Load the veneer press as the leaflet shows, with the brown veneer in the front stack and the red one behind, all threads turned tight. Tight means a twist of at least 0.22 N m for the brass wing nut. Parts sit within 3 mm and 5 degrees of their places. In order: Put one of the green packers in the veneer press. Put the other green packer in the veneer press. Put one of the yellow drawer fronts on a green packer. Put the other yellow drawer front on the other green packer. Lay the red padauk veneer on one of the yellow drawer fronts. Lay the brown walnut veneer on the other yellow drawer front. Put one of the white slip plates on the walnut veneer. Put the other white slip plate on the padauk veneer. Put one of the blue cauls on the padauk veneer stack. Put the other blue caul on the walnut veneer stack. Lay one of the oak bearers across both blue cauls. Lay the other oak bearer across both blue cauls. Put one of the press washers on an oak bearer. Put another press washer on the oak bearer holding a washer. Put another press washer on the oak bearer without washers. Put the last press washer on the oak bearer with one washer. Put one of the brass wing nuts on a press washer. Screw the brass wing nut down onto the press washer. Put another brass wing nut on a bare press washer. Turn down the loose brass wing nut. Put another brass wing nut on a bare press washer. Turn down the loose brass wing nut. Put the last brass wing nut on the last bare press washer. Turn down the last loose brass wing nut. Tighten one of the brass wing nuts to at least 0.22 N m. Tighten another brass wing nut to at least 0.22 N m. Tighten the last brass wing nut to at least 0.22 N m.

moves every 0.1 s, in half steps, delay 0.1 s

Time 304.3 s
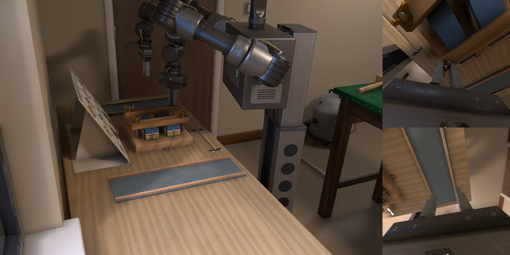C525 R446627679500600499466501594044e481540726 L482638610500600500414500551016e483538555

L502500499500528500500
L502500499500528500500
L502500499500526500500
L502500499500526500500
L502500499500528500500
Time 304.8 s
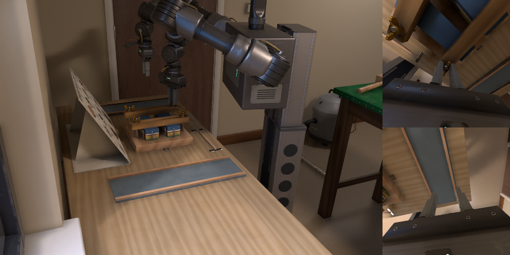C525 R446627679500600499466501594044e481540726 L482638610500600500428500570016e483538556

L502500499500528500500
L502500499500526500500
L502500499500520500500e504492502
L502500499500514500500
L502500499500510500500
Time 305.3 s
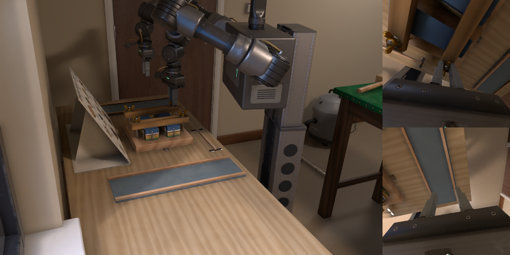C525 R446627679500600499466501594044e481540726 L482638610500600500443500582016e484536556

L502500499500508500500
L502500499500510500500
L502500499500512500500
L502500499500516500500
L502500499500522500500
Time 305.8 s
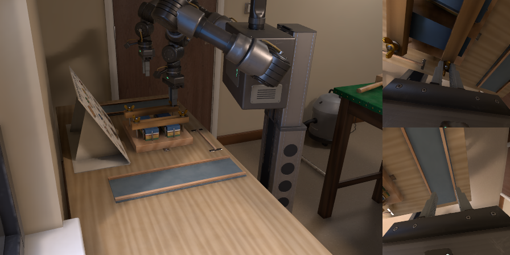C525 R446627679500600499466501594044e481540726 L482638610500600500452500587016e484536556

L502500499500526500500
L502500499500528500500
L502500499500528500500
L502500499500528500500
L502500499500528500500
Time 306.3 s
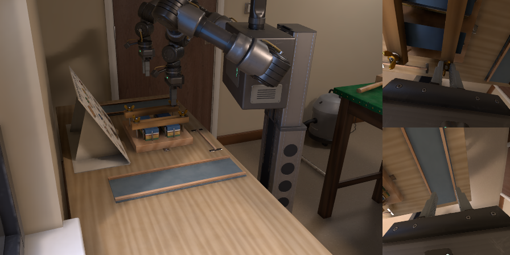C525 R446627679500600499466501594044e481540726 L482638610500600500474500596016e484535556

L502498499500526500500
L502498499500526500500e506492506
L502498499500528500500
L502498499500528500500
L502498499500528500500
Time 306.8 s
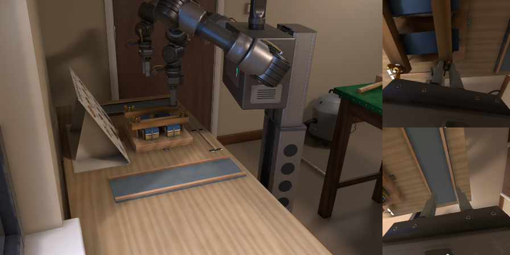C525 R446627679500600499466501594044e481540726 L482638610500600500497500600016e485534557

L502498499500528500500
L502498499500528500500
L502498499500528500500
L502498499500526500500
L502498499500526500500
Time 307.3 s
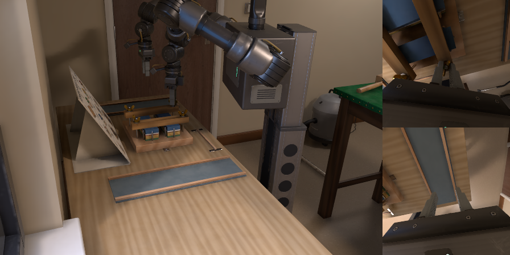C525 R446627679500600499466501594044e481540726 L482638610500600500523500597016e485533557

L502498499500528500500e506490506
L500498500500528500500
L499498498500528500500
L499498498500528500500
L500498500500526500500
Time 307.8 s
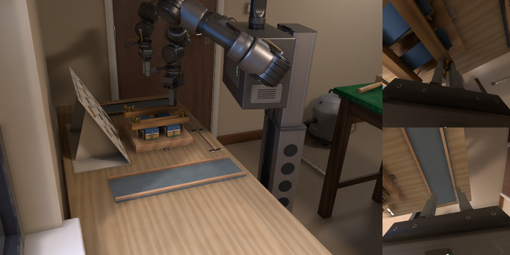C525 R446627679500600499466501594044e481540726 L483638610500600500544500590016e486532558

L502498499500526500500
L502498499500526500500
L500500500500526500500
L500500500500524500500
L500500500500516500500
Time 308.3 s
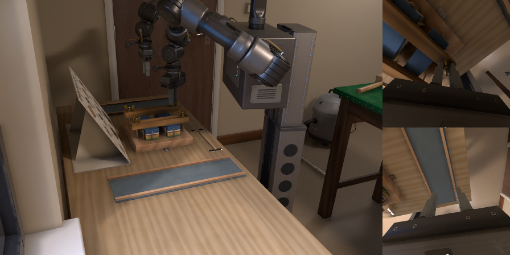C525 R446626679500600499466501594044e481540726 L483638610500600500563500577015e487531559

hold
hold
L500498500500500500532
hold
hold
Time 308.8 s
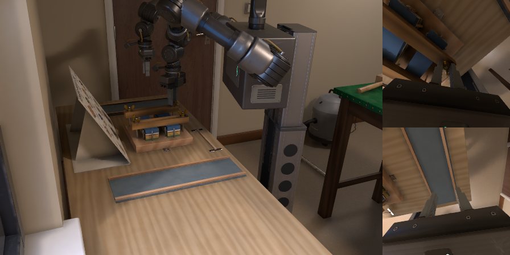C525 R446627679500600499466501594044e481540726 L483638610500600500565500576032e487531559

hold
hold
hold
L500500500500494500500
L500500500500456500500e499504498
L502500499500420500500
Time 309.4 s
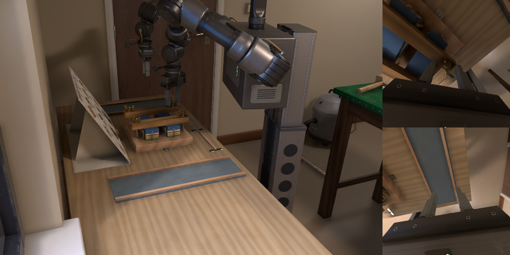C525 R446627679500600499466501594044e481540726 L482638610500600500556500583047e487531559

L501500497500436500500
L499500498500476500500
L500500500
hold
hold
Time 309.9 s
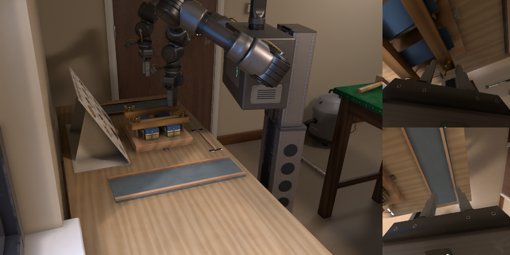C525 R446627679500600499466501594044e481540726 L483638610500600500530500595047e486532558

hold
L500500500500500500460
L500500500500500500460
L500500500500500500460
hold
L502500499500500500469
hold
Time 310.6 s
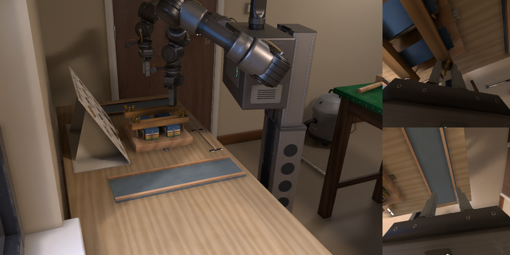C525 R446627679500600499466501594044e481540726 L482638610500600500530500595016e486532558

hold
hold
L502500499500512500500
L502500499500534500500
L500500500500552500500
L499500498500558500500e508488509
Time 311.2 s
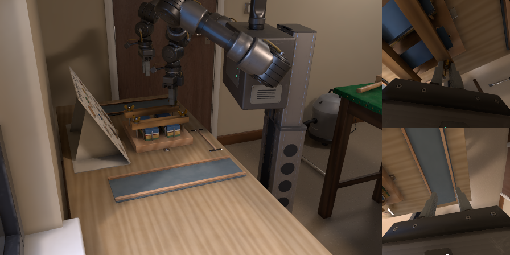C525 R446627679500600499466501594044e481540726 L483638610500600500545500590016e486532558

L500500500500548500500
L500500500500528500500
L500500500500514500500
L500500500500510500500
L500500500500510500500
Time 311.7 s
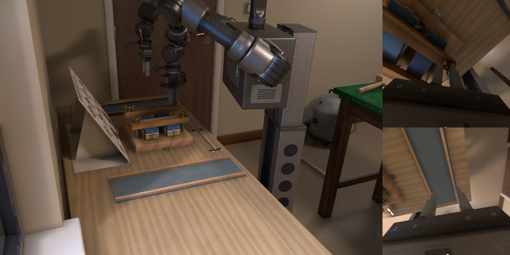C525 R446627679500600499466501594044e481540726 L483638610500600500569500573015e487530559

L500500500500510500500
L500500500500510500500
L500500500500512500500
L500500500500510500500
L500500500500510500500
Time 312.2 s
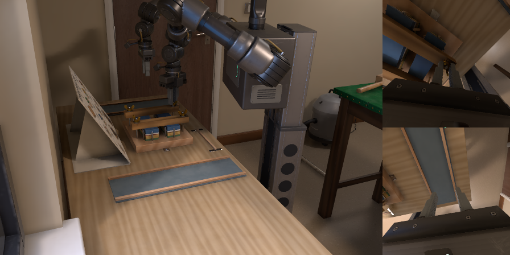C525 R446626679500600499466501594044e481540726 L483638610500600500575500567015e488530560

L500500500500510500500
L500500500500512500500
L500500500500514500500
L500500500500522500500
L500500500500522500500
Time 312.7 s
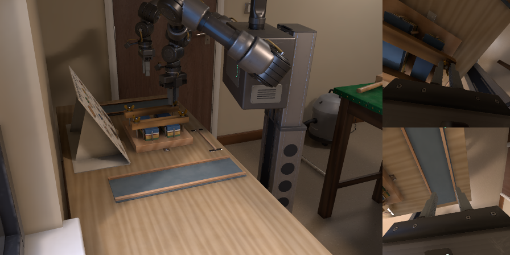C525 R446626679500600499466501594044e481540726 L483638610500600500581500559015e488530560

L500500500500518500500
L500500500500512500500
L500500500500510500500
L500500500500510500500
L500500500500512500500
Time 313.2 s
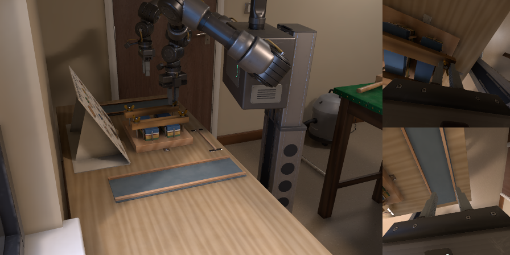C525 R446626679500600499466501594044e481540726 L483638610500600500587500549015e488529560

L500500500500512500500
L500500500500510500500
L500500500500510500500
L500500500500510500500
L500500500500510500500
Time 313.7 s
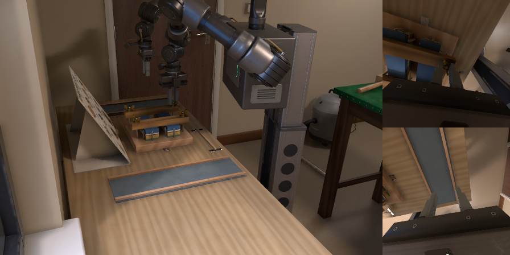C525 R446626679500600499466501594044e481540726 L483638610500600500591500542015e488529560

L500500500500512500500
L500500500500516500500
L500500500500522500500
L500500500500526500500
L500500500500528500500e508490505
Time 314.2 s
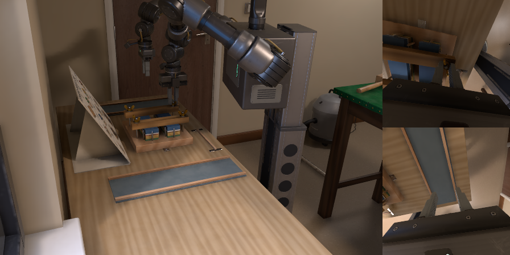C525 R446626679500600499466501594044e481540726 L483638610500600500596500530015e489529561

L500500500501528502500
L500500500501528502500
L500500500500528500500
L500500500500528500500
L500500500500528500500
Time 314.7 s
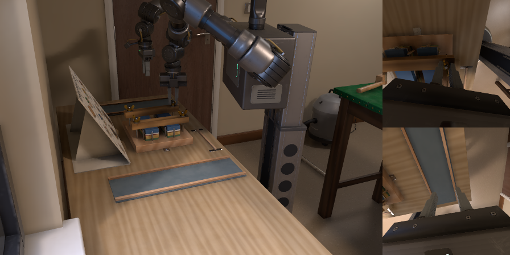C525 R446626679500600499466501594044e481540726 L483638610500600500600500506015e490527562

L500500500500528500500
L500500500500526500500
L500500500500518500500
L500500500500512500500
L500500500500512500500
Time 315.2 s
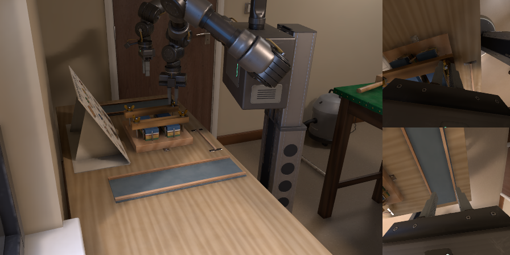C525 R446626679500600499466501594044e481540726 L483638610500600500599500487015e490527562

L500500500500512500500
L500500500500512500500
L500500500500510500500
L500500500500510500500
L500500500500498500500
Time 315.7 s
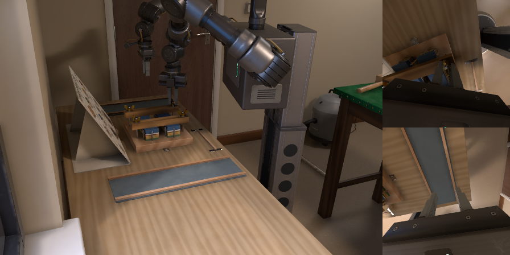C525 R446626679500600499466501594044e481540726 L483638610500600500598500479015e491526562

L500500500500496500500
hold
hold
hold
L500500500500506500500
L500500500500510500500
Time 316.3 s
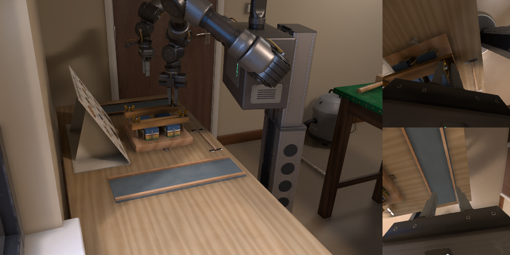C525 R446627679500600499466501594044e481540726 L483638610500600500598500480015e491526562

L500500500500510500500
hold
hold
L500500500500504500532
hold
hold
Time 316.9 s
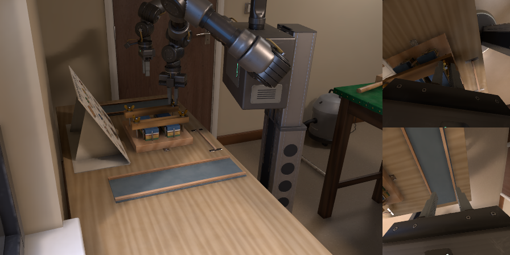C525 R446626679500600499466501594044e481540726 L483638610500600500597500477015e491526562

hold
hold
hold
hold
hold
L499486498500498500500
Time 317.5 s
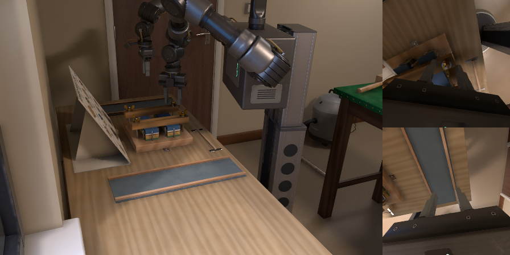C525 R446627679500600499466501594044e481540726 L482638610500600500597500475047e491526562

L496472493500494500500
L483460473500482500500
L469458453500466500500
L454472434500452500500
L444490422500442500500
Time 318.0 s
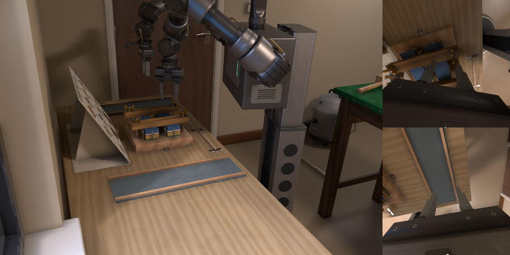C525 R446626679500600499466501594044e481540726 L476629601500600500600500498047e492522552

L441500416500438500500e491508433
L441502416500438500500e495508435
L441500416500438500500
L442500418500438500500
L442500418500440500500
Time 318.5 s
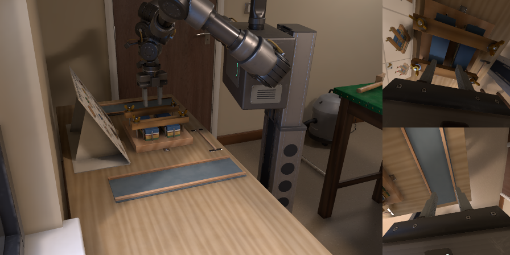C525 R446626679500600499466501594044e481540726 L461629579500600501585499553047e490525534

L444506422498442501500e489532441
L454522434498452501500e483544449
L468540452500466500500e480544468
L483540476500482500500
L493530493
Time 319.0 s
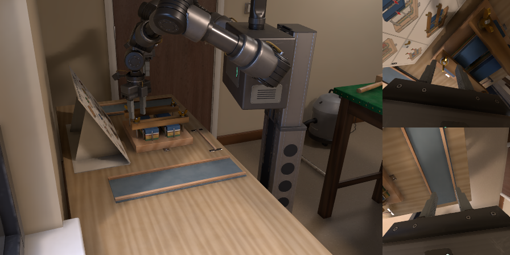C525 R446626679500600499466500594044e481539726 L450636564500600501560499580047e487534523

L500516500498498501500
hold
hold
hold
L500498500500500500460
L500498500500500500460
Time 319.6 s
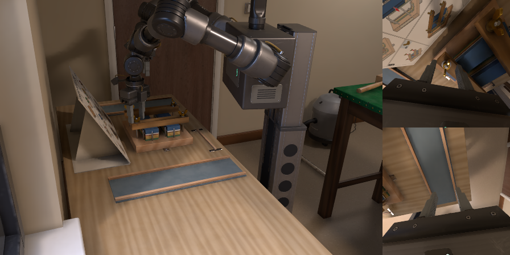C525 R446627679500600499466501594044e481540726 L450638564500600500559500581047e486536523

L500500500500500500460
L500500500500500500461
hold
hold
L500500500500504500500
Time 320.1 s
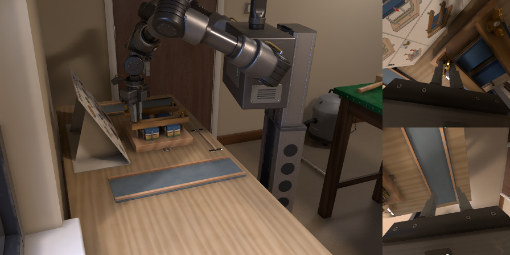C525 R446626679500600499466501594044e481540726 L450638564500600500559500581016e486536523

L500500500500524500500e497510492
L500500500500546500500
L500500500500556500500
L500500500500556500500
L500500500500538500500
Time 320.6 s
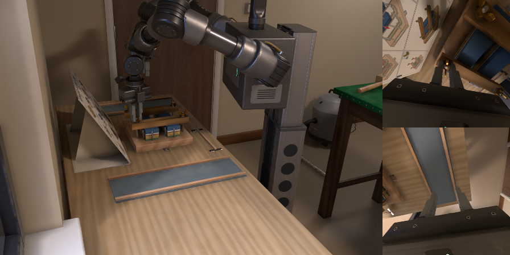C525 R446626679500600499466501594044e481540726 L450638565500600500584500555016e486536523

L500500500500520500500
L502500499500510500500
L502500499500508500500
L500500500500508500500e499506491
L500500500500510500500e496510490
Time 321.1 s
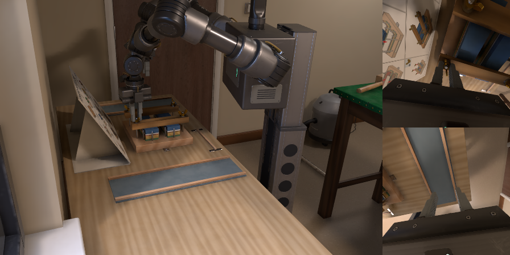C525 R446627679500600499466501594044e481540726 L450638565500600500590500544015e486536523

L500500500500516500500e496512490
L500500500500522500500
L500500500500526500500
L500500500500526500500
L500500500500520500500
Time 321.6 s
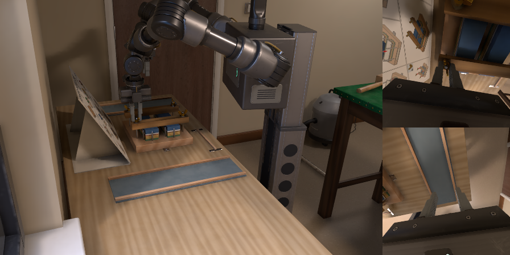C525 R446626679500600499466501594044e481540726 L450638565500600500596500526015e485537522

L500500500500514500500
L502500499500512500500
L502500499500512500500
L502500499500510500500
L500500500500510500500
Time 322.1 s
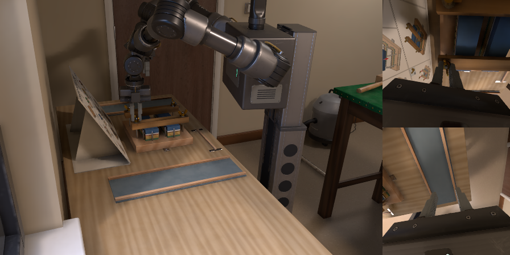C525 R446627679500600499466501594044e481540726 L450638565500600500599500517015e486536523

L500500500500510500500
L500500500500510500500
L500500500500510500500
L500500500500512500500
L500500500500512500500
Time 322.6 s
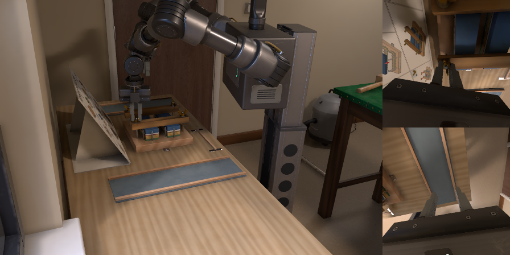C525 R446627679500600499466501594044e481540726 L450638565500600500600500509015e486536523

L502500499500510500500
L502500499500510500500
L502500499500510500500
L500500500500512500500
L500500500500512500500
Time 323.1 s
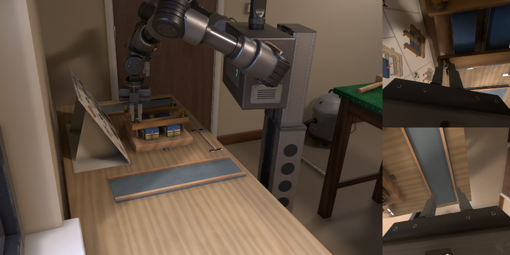C525 R446627679500600499466501594044e481540726 L450638564500600500600500501015e486536523

L500500500500510500500
L500500500500510500500e499506494
L502500499500512500500e497508492
L502500499500512500500
L502500499500510500500e499506494
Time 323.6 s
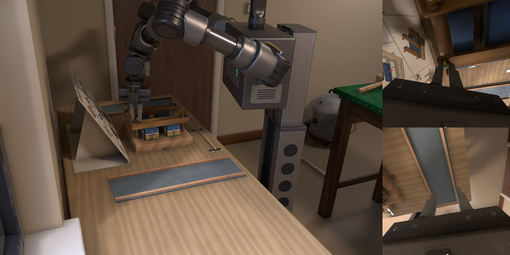C525 R446627679500600499466501594044e481540726 L450638564500600500600500493015e485537522

L500500500500510500500
L500500500500510500500
L500500500500512500500
L500500500500512500500
L502500499500510500500
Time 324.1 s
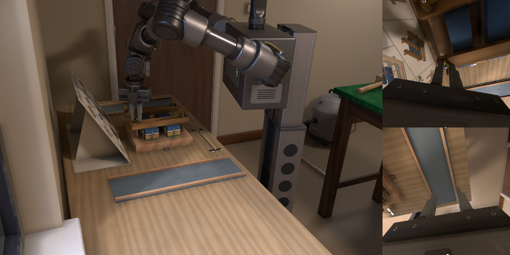C525 R446627679500600499466501594044e481540726 L450638564500600500599500485015e485537522

L502500499500510500500
L502500499500512500500
L502500499500512500500
L502500499500512500500
L502500499500510500500
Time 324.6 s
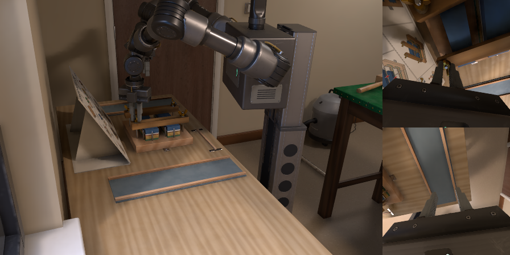C525 R446627679500600499466501594044e481540726 L450638564500600500597500477015e485537522

L500500500500510500500
L500498500500512500500
L502498499500512500500
L502498499500512500500
L502498499500512500500
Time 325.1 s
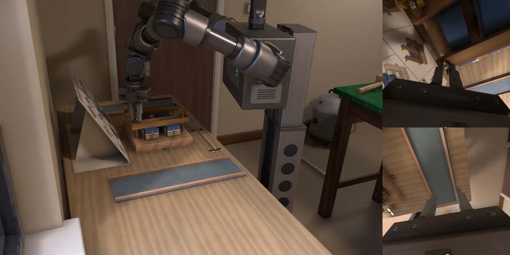C525 R446627679500600499466501594044e481540726 L450638564500600500595500470015e486537522

L502498499500512500500
L502498499500510500500
L502500499500498500500
hold
hold
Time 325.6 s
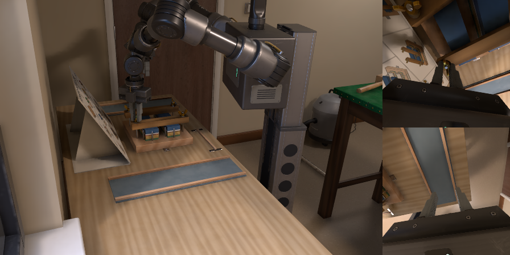C525 R446627679500600499466501594044e481540726 L450638564500600500595500467015e486536522

hold
hold
L502500499500506500500
L502500499500512500500
L502500499500512500500
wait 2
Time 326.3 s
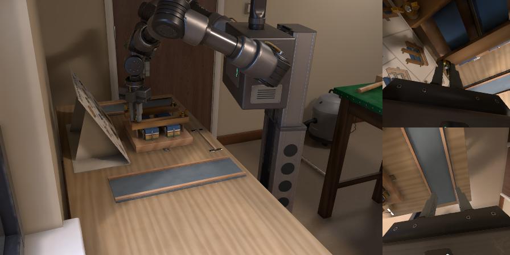C525 R446627679500600499466501594044e481540726 L450638564500600500593500463015e486536522

L502500499500502500532
hold
hold
hold
L500498500500502500500
hold
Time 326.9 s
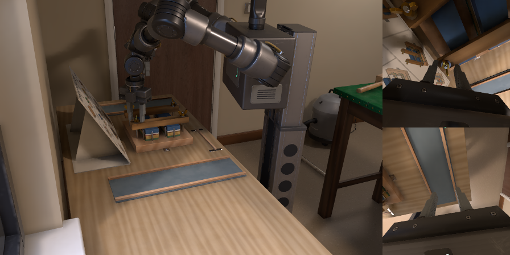C525 R446626679500600499466501594044e481540726 L450638564500600500593500462047e486536522

hold
L500500500
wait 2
L499484498500498500500
L499468494500492500500
L495452480500472500500
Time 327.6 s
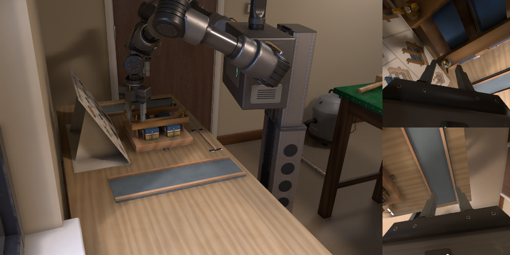C525 R446627679500600499466501594044e481540726 L450634564500600500593500464047e487534522

L491448463500450500500
L487456449500432500500
L485472441500422500500
L484480440500420500500
L484480440500418500500
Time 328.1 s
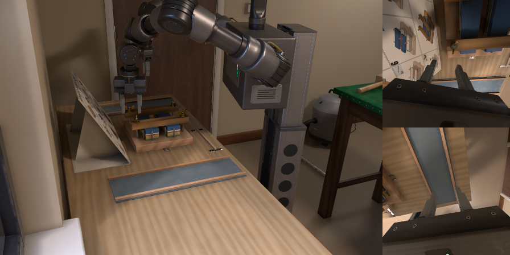C525 R446627679500600499466501594044e481540726 L446625551499600500597500524047e491532512

L485480441499420498500
L484480440499418498500e512502474
L484482440500418500500e513500475
L484480440498420501500e510504475
L485482446500426500500e508506479
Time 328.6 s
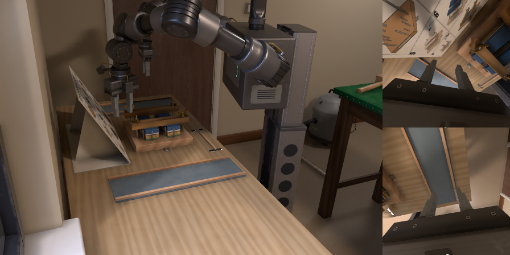C525 R446627679500600499466501594044e481540726 L442619535500600500556500583047e495533505

L489484455500438500500
L492488468500454500500
L494492478498470501500
hold
L498498497500496500500
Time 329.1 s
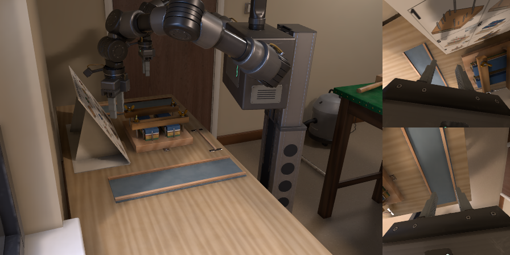C525 R446626679500600499466501594044e481540726 L440617527500600500521500598047e496534502

L500500500
hold
hold
hold
hold
